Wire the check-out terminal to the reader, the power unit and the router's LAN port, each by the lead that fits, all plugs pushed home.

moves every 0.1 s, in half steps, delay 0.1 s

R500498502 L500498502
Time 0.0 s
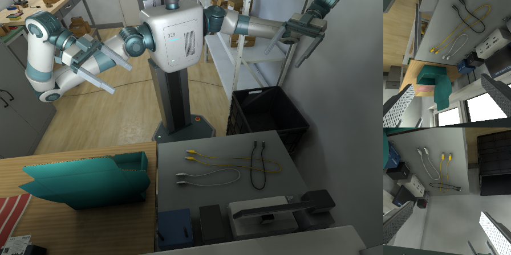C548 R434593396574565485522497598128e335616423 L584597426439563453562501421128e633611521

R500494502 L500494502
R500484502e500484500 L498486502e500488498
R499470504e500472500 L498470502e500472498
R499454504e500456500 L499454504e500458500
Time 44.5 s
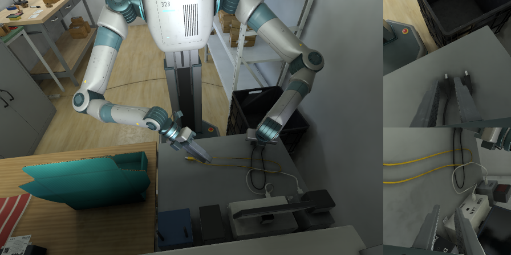C548 R509663353569568475557428461028e386624405 L573695396510590543597500477028e615606431

hold
hold
hold
hold
R497498503502504500500 L498466500500498500500
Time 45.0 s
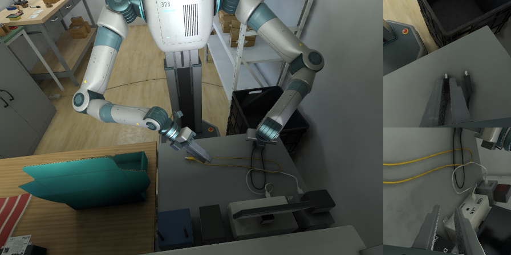C548 R509663353569568475557428461028e386624405 L573695396510590543597500477011e615606431

R492498502505508497500 L495438497500492500500
R488498503507514496500 L488428490498480500500
R486498503509516494500 L482440484500466500500
R486498503511518493500 L477460479502456500500
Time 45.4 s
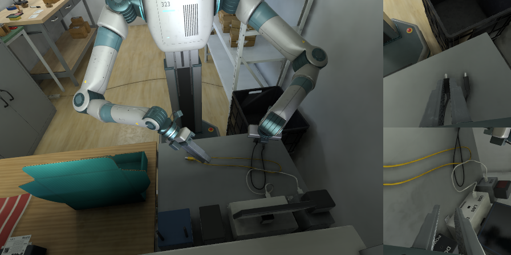C548 R508663353568568473553428455028e385625407 L572685394506590543599500487011e617602431

R486498501511518493500 L476472475502452500500
R484500502513520493500 L476480475500452500500
R484498502513520493500 L475482473498452500500
R482498502513522493500 L474480473498450500500e499496496
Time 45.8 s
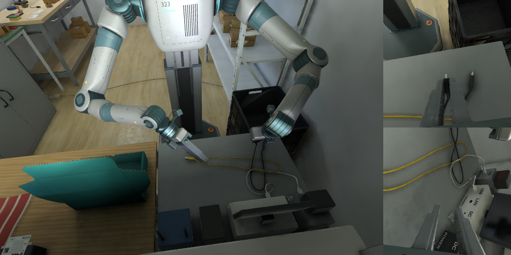C548 R505664353568567470544430444028e383628411 L568681389494590543599500515011e617602430

R482498502513522493500 L473480471500448500500
R482498502515524493500 L473478469500446500500
R480500502515524493500 L473480469500446500500
R482498502515524493500 L475482469500446500500
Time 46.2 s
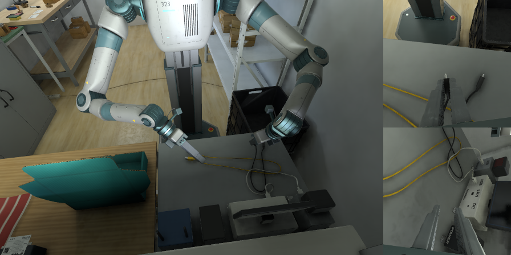C548 R503664353567567467535433434028e383630413 L564678385482590540591499541011e617602430

R482498502513524493500 L474484467498446500500
R482498502512524491500 L474486467498446500500
R480500502512524491500 L474488467498446500500
R480500504514524491500 L474490467500446502500
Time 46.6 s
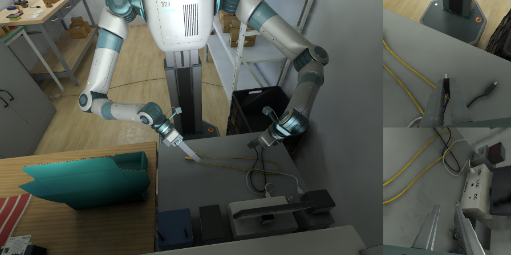C548 R499664353565566463520438424028e382634419 L559676378469590531570500571011e618603432

R480498502515524493500 L476490466500446502500
R482500502515524493500 L476490466500446500500
R482500502515524493500 L478490464500446500500e506500507
R482500504515522493500 L476490464498446500500
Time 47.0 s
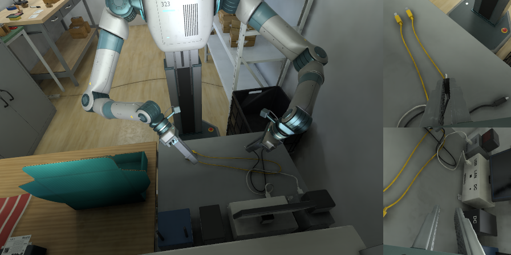C548 R496664353563567460507444418028e382636421 L555674373462590521548500588011e619604434

R482498502515524493500 L476490464498446500500
R480500502513524493500 L478492466498446500500
R480498502513524493500 L478492466500446500500
R480500504513522493500 L480496466500446500500
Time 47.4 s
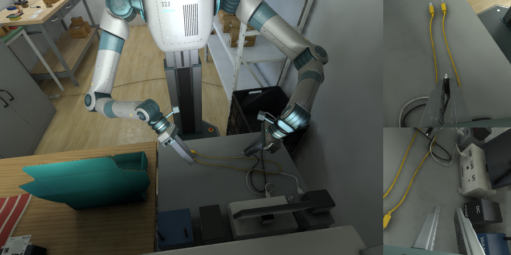C548 R493664353560568457493451413028e383639425 L552673366457590508517500598011e620604436

R482498502515524493500 L480496464500446500500
R480500502515524493500 L480500464498446500500
R480500502514524491500 L480500464498446502500
R480500502515524493500 L480502466498446502500
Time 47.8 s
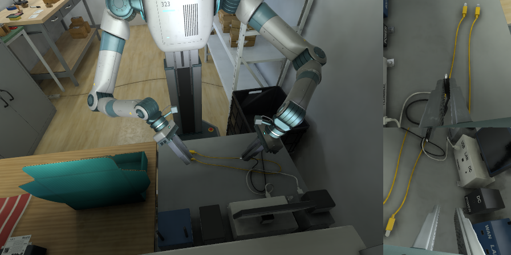C548 R490664354556569455477460411028e384642429 L548673359457590492481500598011e620606438

R482500504515524493500 L482502465500446500500
R482500504515524493500 L482502465500446500500
R480500502513524493500 L482502465500446500500
R480500502513524493500 L482502465500446500500
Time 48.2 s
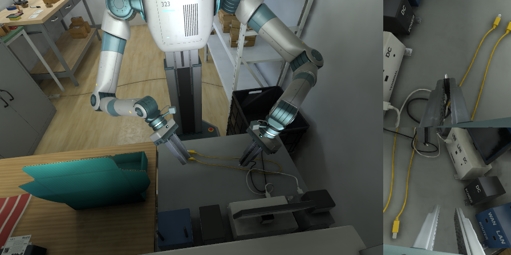C548 R487664354554570453464469412028e385644431 L545674354461590481455499589011e619608438

R480500504513522493500 L482502465498446500500
R480500504515524493500 L484504467500446500500
R480498502514524491500e516516517 L484506467500446500500
R480500502514524491500 L487510468500446500500
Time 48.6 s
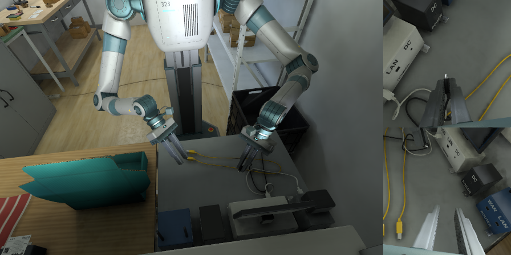C548 R484665354550572452451477416028e386646434 L543675348469590469429499570011e615612437

R480500504515524493500 L484510467498446500500
R480500502513524493500 L487512468498446498500e454528477
R482500504513522493500 L485512469500446498500
R480500504513522493500 L487514468500446498500
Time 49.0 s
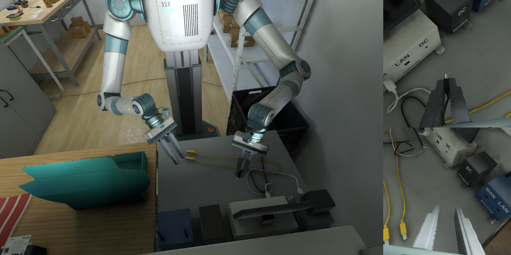C548 R480665354546574451437488423028e389649438 L540678341482590460409500541011e607618433

R482500504513522493500 L487514470500446500500
R484500503513520493500 L488512472500448500500
R486498503511518493500 L488512472500450500500
R489498505509514496500 L489514468498452498500
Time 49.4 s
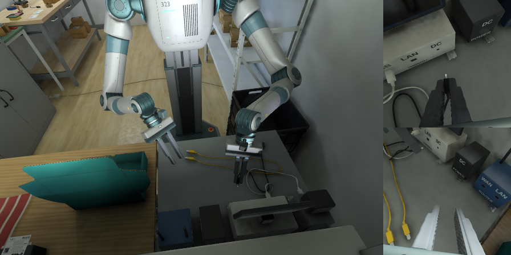C548 R478665355544575451429496430028e391650439 L538680336493590457401499514011e599622430

R491500504507512496500 L492518463498458498500
R492500502 L495520458500470498500
L500520455500484500500
L501512467
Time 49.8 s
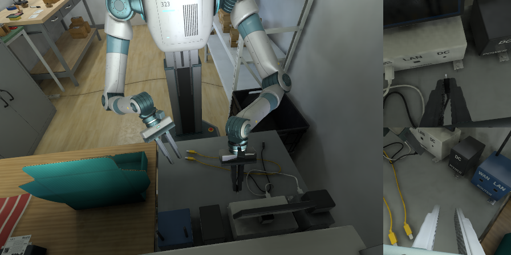C548 R476665355542576451425500434028e392651440 L537683329504590457400500491011e589626426

L502506483498498500500
hold
L500498502
hold
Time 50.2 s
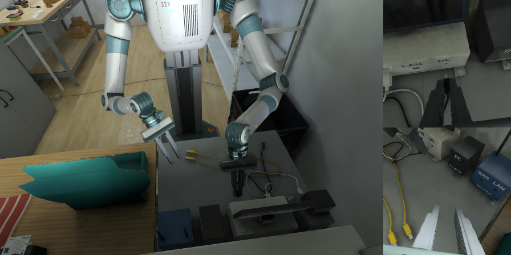C548 R476665355542576451425500434028e392651440 L537685326504590456401500490011e585626424

hold
L500498500
L499496496
L498496490
L497496488
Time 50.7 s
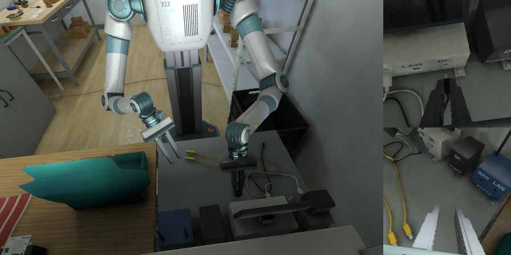C548 R476665355542576451425500434028e392651440 L537685326504590456401500490011e585626424

L497498488
L500498490
L500498490
L502496489
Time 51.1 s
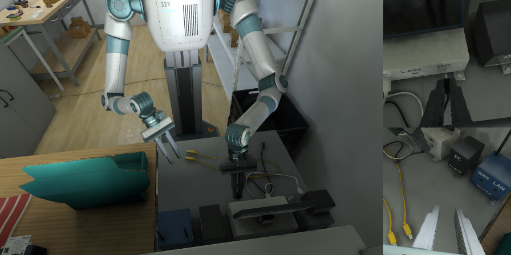C548 R476665355542576451425500434028e392651440 L537685323504590456401500490011e584625422

L500496490
L500496490
L500498490
L502498489
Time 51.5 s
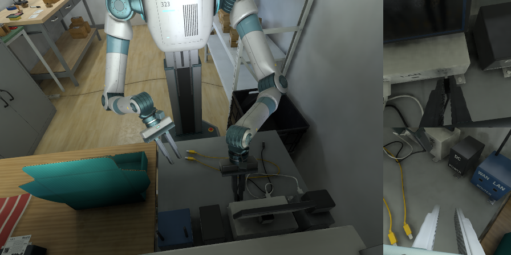C548 R476665355542576451425500434028e392651440 L537685321504590456401500490011e583625421

L502498489
L502496489
L501496487
L501496487
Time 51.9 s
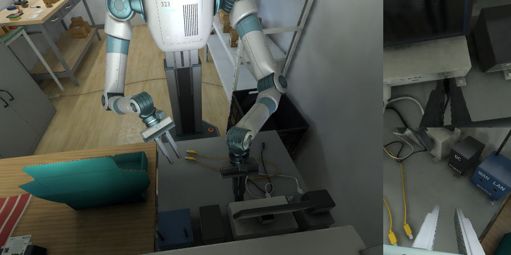C548 R476665355542576451425500434028e392651440 L537685320504590457401500490010e582624420

L501496485498500498500
L501496485
L502496483
L501496485
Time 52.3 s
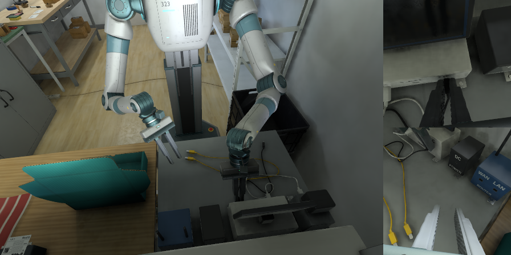C548 R476665355542576451425500434028e392651440 L537685319505590458401500490010e580623419

L501496485
L502496483
L502496481
L500500500500500500500
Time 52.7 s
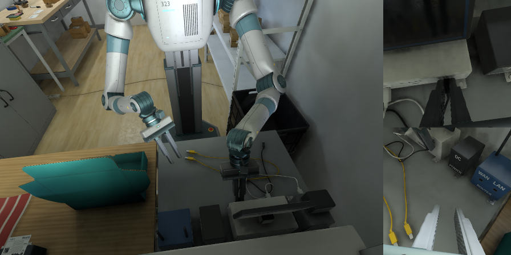C548 R476665355542576451425500434028e392651440 L537685318505591458401500490010e580623418

L500498500496500501500
hold
hold
hold
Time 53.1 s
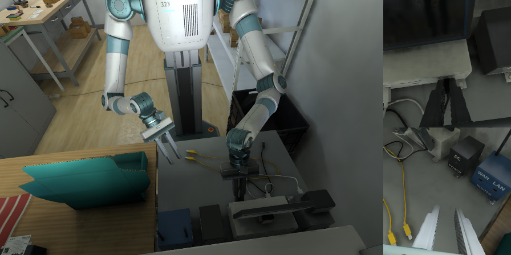C548 R476665355542576451425500434028e392651440 L537685318505590457401500490010e580623419

hold
L500496500
L499496504
hold
hold
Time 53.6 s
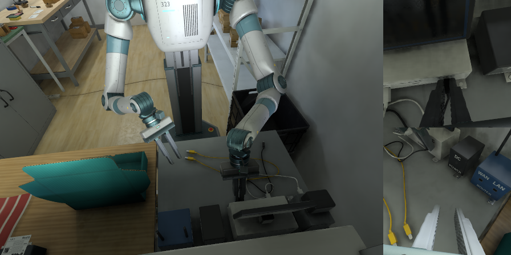C548 R476665355542576451425500434028e392651440 L537685318505590457401500490010e581624419

L499496504498500500500
hold
hold
hold
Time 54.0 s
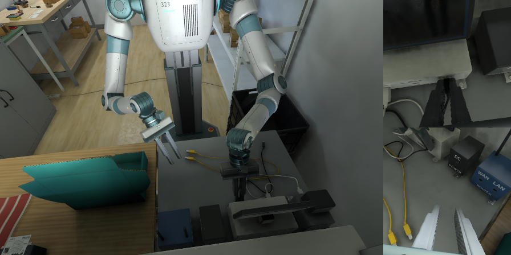C548 R476665355542576451425500434028e392651440 L537685318504590456401500490010e581624419

L500498502
hold
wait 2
L500498502500500500518
hold
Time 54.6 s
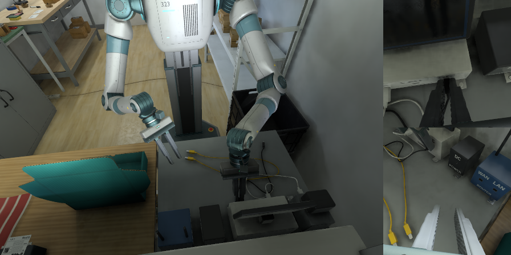C548 R476665355542576451425500434028e392651440 L537685318504590456401500490010e581624419

hold
hold
L499492506
L499478513
L498460521
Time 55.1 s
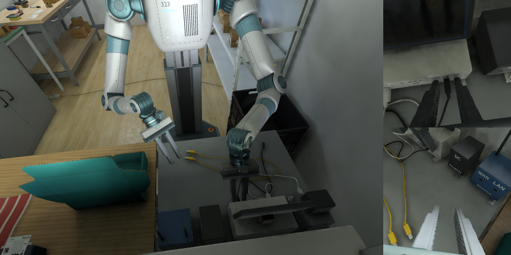C548 R476665355542576451425500434028e392651440 L537685319504590456401500490028e581624419

L498440529
L498430535500504500500
L501428541500512500500
L506442544502524500500
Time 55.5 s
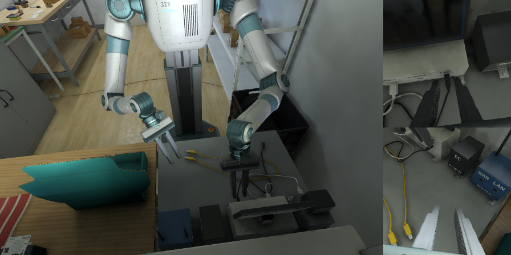C548 R476665355542576451425500434028e392651440 L537676323504590456400500490028e585623420

L513464542502540500500
L517484539502550500500
L520496536500556500500
L519502539500558500500
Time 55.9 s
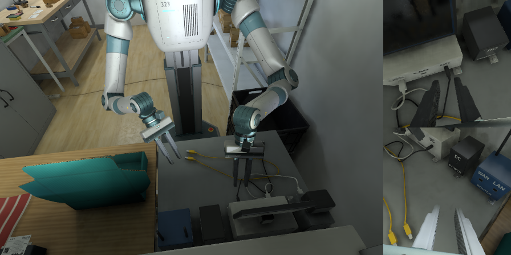C548 R476665355542576451425500434028e392651440 L538669329496590456400500510028e594620424

L519502539500558500500
L519502539500558500500e559470528
L519500539500558500500
L521500538500558502500
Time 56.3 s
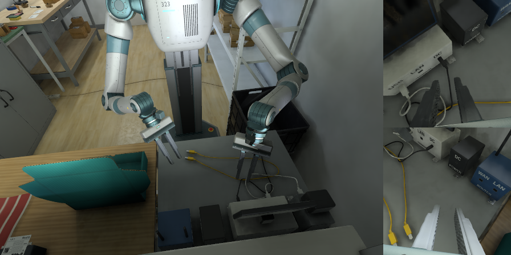C548 R476665355542576451425500434028e392651440 L542670336482590460410501543028e605616430

L519502541500558502500
L521502540500558502500
L521502540500558500500
L521502540500558500500
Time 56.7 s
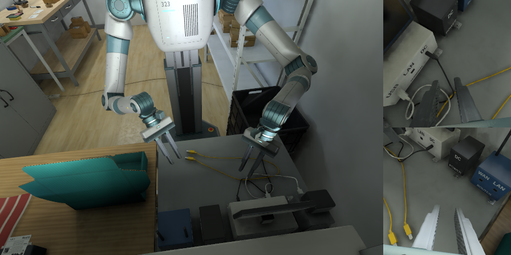C548 R476665355542576451425500434028e392651440 L545670342469590469429500571028e613612434

L521504540500560500500
L522504542500560500500
L524504542500558500500
L522504544500558500500
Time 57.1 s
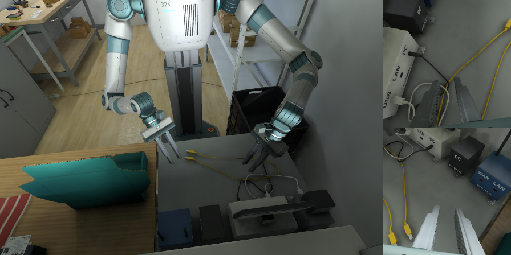C548 R476665355542576451425500434028e392651440 L550671350459590483462500593028e618608436

L524504544500558500500
L524504544500558500500
L526502543500558500500
L526504543500558500500
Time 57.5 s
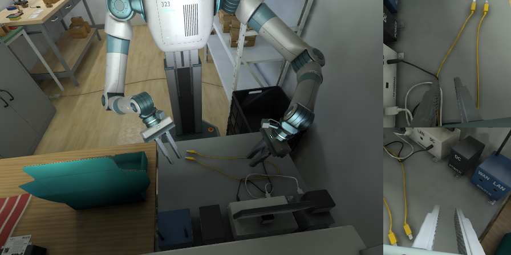C548 R476665355542576451425500434028e392651440 L554672356456590496491500600028e619606436

L526504543500558500500
L526506541500558500500
L528504541500558498500
L528504543500558498500
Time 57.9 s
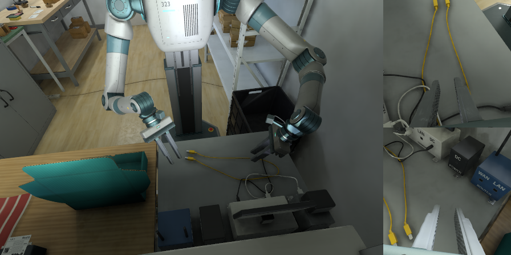C548 R476665355542576451425500434028e392651440 L558673363457590511525501597028e619605435

L530506543500558498500
L530506543502558500500
L530506541502558500500
L530504541500558500500
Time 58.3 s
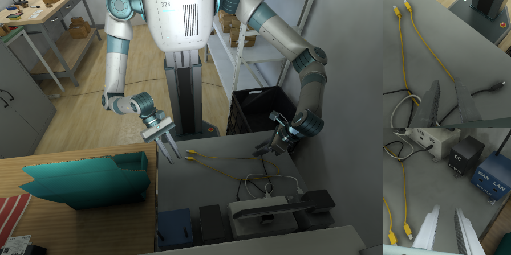C548 R476665355542576451425500434028e392651440 L564675370464590524557501582028e618604433

L531506540500558498500
L532506542500560498500e497488486
L531506540500558500500e497488486
L531506538500558500500
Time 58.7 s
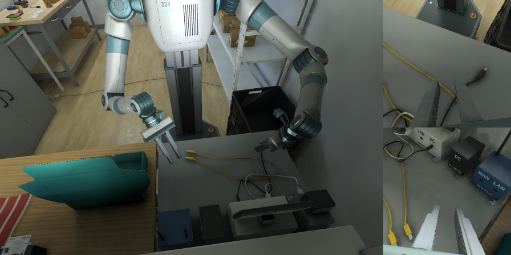C548 R476665355542576451425500434028e392651440 L569676377474590535581500558028e618602431

L533508538500558500500
L533508538500558498500
L531508536502554500500
L530506532500550500500
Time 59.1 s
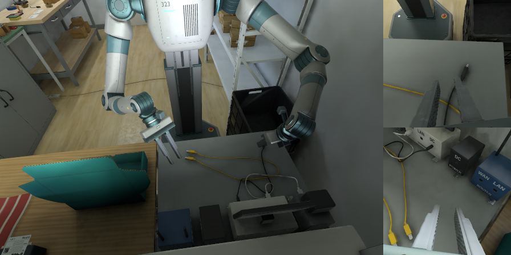C548 R476665355542576451425500434028e392651440 L575678383488590542596501527028e618601431

L527506531500548500500
L526504527500546500500
L522504524500540498500
L516502519500530500500
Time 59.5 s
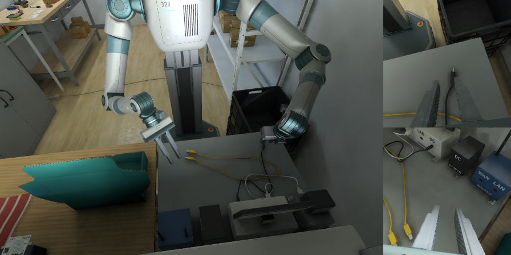C548 R476665355542576451425500434028e392651440 L580679388500590543600501497028e619600432

L509500512500518500500
hold
hold
hold
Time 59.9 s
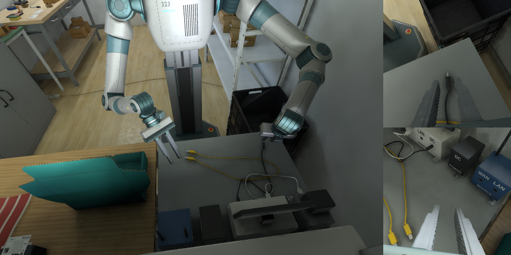C548 R476665355542577451425500434028e392651440 L582680390506590543599501484028e620600433

hold
hold
L498498500
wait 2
L497526507500504498500
L499552513500506498500
L500570516500508498500
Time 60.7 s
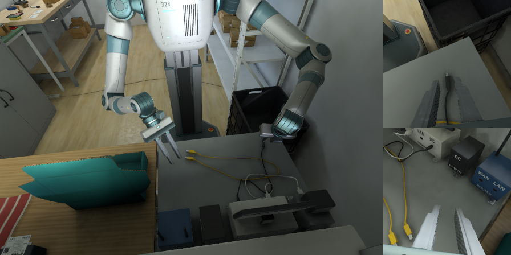C548 R476665355542576451425500434028e392651440 L582683391508590543598500482028e619601432

L499566515500508500500
L501552512
L500536508500504500500
L499520506
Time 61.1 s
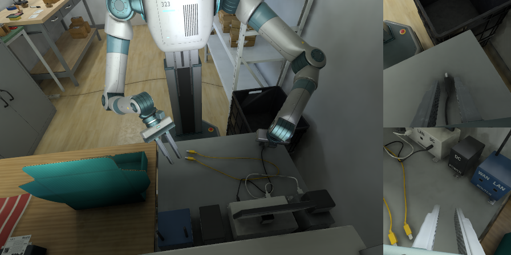C548 R476665355542577451425500434028e392651440 L582693393509590543598500479028e617605433

hold
L498500502
hold
L498498502500500500472
hold
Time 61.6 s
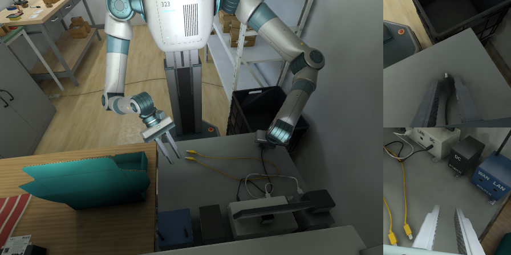C548 R476665355542576451425500434028e392651440 L582695393510590543598500478028e617606433

hold
hold
hold
hold
R499500504500498500500 L496466499498498500500
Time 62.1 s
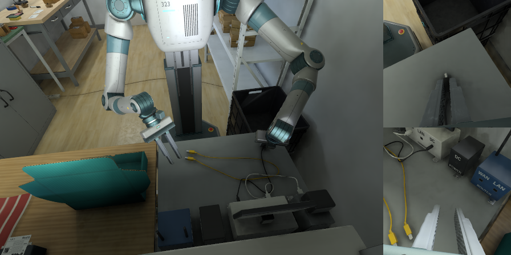C548 R476665355542576451425500434028e392651440 L582695393510590543598500478011e617606433

R499500506500496500500 L491438498500492500500
R500502510500494502500 L481426490500480500500
R500502510500494502500 L470440484500466500500
R500504510500492502500 L462460478502458500500e490492482
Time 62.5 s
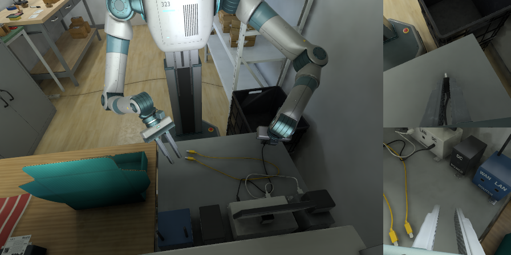C548 R476666356543577453426500432028e391651440 L580685392505590543599500488011e619603433

R500504508500492500500 L457472475500452500500e488496482
R500504510500492500500 L457478473500452500500
R500504510500492502500 L455480473500452500500
R501504512502492502500 L455480473500450500500
